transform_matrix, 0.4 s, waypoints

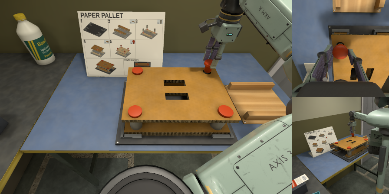R 711 -257 173, 0 0 -100, -100 0 0, 43. Base. Head 0 49. Camera 234 0 497, 66 0 -75, 0 -100 0
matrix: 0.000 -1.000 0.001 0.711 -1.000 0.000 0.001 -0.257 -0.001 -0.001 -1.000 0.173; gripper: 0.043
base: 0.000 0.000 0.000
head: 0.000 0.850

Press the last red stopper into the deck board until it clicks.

matrix: 0.000 -1.000 0.002 0.711 -1.000 0.000 0.002 -0.258 -0.002 -0.002 -1.000 0.162; gripper: 0.033
head: 0.002 0.849
